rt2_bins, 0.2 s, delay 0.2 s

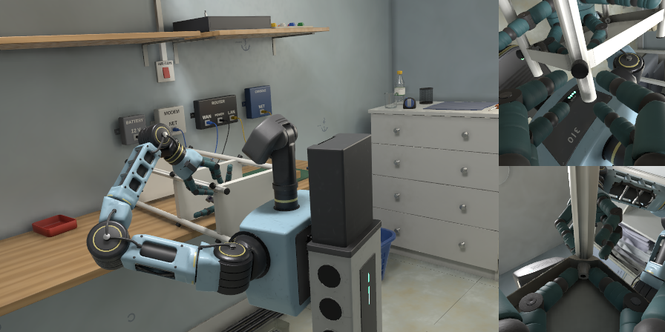R 315 -47 957, -20 67 72, 20 74 -64, 112, tips 18 -92 115, 19 92 115, -19 14 131, -19 -11 131. L 289 7 996, -26 -64 -72, -42 -60 68, 26, tips 18 21 131, 19 -21 131, -19 -21 131, -19 20 131. Base. Camera -532 1007 1346, 55 -80 -23, -83 -55 -8

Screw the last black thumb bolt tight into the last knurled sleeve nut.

0 128 128 128 128 128 128 0 128 128 128 128 128 128 128 128 128 128 128 128 129 127 128 128 128 128 197 128 128 128 128 128 128 128 128 128 128 128 128 128 128 128
